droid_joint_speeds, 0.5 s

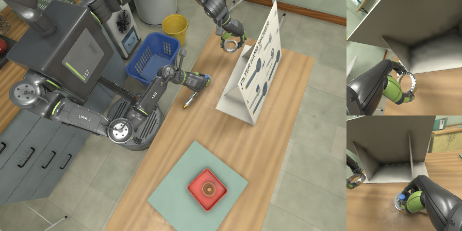R joints 68 1 -85 83 19 -62 125, 544 199 55, 19 68 -71, 96 -27 0, 5, tips 16 33 124, 16 61 125, 6 44 66, -10 42 59, -21 40 54. L joints 101 56 -107 84 66 -59 58, 607 382 102, 0 -1 -100, -94 -35 0, 61, tips 16 -7 124, 24 -83 125, 5 -84 125, -10 -43 56, -22 -41 51. Torso joints 403. Base. Camera 630 -249 783, -21 27 -94, 92 38 -9

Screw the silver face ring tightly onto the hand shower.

[0.00, 0.00, 0.00, 0.00, -0.01, 0.01, 0.01, 0.91, 0.000, -0.016, 0.002, -0.002, 0.017, 0.003, 0.000, 0.000, 0.000, 0.000, 0.000, 0.000, 0.000, 0.000, 0.000, 0.00, 0.00, 0.00, 0.00, 0.00, 0.00, 0.00, 0.52, -0.003, 0.000, 0.000, 0.000, 0.000, 0.000, 0.000, 0.000, 0.000, 0.000, 0.000, 0.000, 0.000, 0.000, 0.000, -0.001, 0.000, 0.000, 0.000]
